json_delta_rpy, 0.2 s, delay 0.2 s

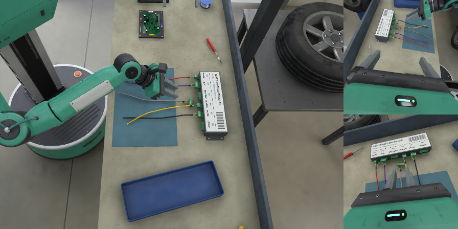R 657 219 97, 54 54 -65, 70 -71 -1, 24. L 449 466 202, 56 -54 -63, -70 -71 -2, 110. Camera 954 -217 937, -26 38 -89, 73 68 8

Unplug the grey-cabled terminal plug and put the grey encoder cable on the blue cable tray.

{"right": {"position": {"x": -10.2, "y": -6.4, "z": -16.4}, "rotation": {"roll": -0.1, "pitch": 0.0, "yaw": -0.3}}}
